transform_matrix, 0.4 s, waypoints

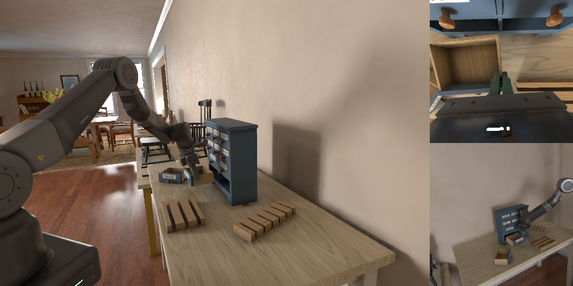R 115 709 874, 17 16 -97, 70 -71 1, 5. Base. Camera 586 -192 1252, -37 90 -21, 93 37 -4
matrix: 0.690 0.702 0.175 0.115 0.684 -0.712 0.160 0.709 0.236 0.009 -0.972 0.874; gripper: 0.005
base: 0.000 0.000 0.000

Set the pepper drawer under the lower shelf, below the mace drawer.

matrix: 0.691 0.701 0.175 0.122 0.681 -0.713 0.168 0.715 0.243 0.004 -0.970 0.875; gripper: 0.000
